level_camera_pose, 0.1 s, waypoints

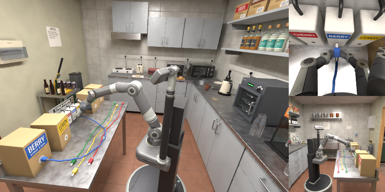R -583 663 1109, -60 80 9, 11 -4 99, 14, tips 0 -20 174, 30 123 158, 0 18 177, -30 126 155. Base. Camera 736, 2 37 93, 100 -4 0
R354666527440580509511496599014t500500500i500500500m500500500r500500500 B500500500

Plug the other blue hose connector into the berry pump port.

R352665528440580510512496599000t500535481i500504496m500448464
